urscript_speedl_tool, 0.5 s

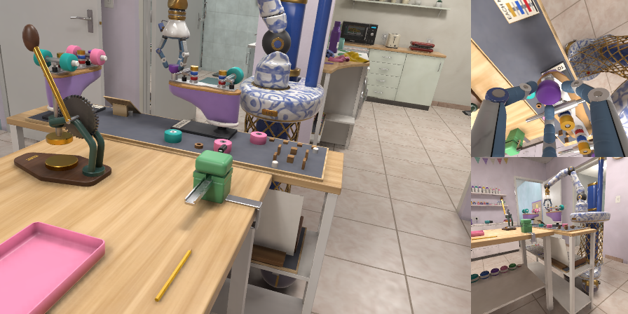R -189 234 1335, 0 100 -1, 97 0 24, 45, tips 0 -31 146, 27 15 147, -26 15 147. Base. Camera 1246, 4 39 92, 100 -10 0

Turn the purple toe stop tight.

speedl(in_tool([-0.001, -0.001, 0.000, 0.00, 0.00, 0.32]), a=5)
rq_move(193)
set_thumb([0.000, 0.010, 0.000])
set_index([-0.008, -0.004, 0.000])
set_middle([0.012, -0.007, 0.000])
set_base([0.000, 0.000, 0.000])
